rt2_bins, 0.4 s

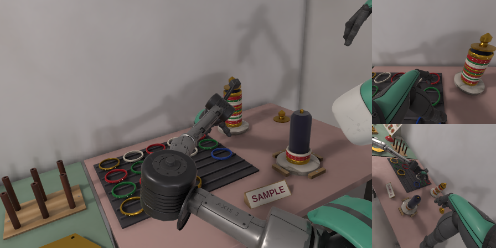R 420 -198 365, 0 -1 -100, 87 50 -1, 96, tips 15 -12 123, 21 106 124, 4 106 125, -13 107 122, -28 104 102. L 739 77 79, 28 -50 -82, -92 -40 -7, 85, tips 15 3 125, 24 -97 126, 6 -97 126, -10 -40 66, -21 -39 59. Base. Camera -43 504 507, 84 -35 -41, -41 -91 -9

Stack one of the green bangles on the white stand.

0 128 128 128 128 128 128 0 128 128 128 128 128 128 128 128 128 128 128 128 128 128 128 145 140 116 130 129 136 28 128 128 128 128 128 128 128 128 128 128 128 128 128 128 128 128 128 128
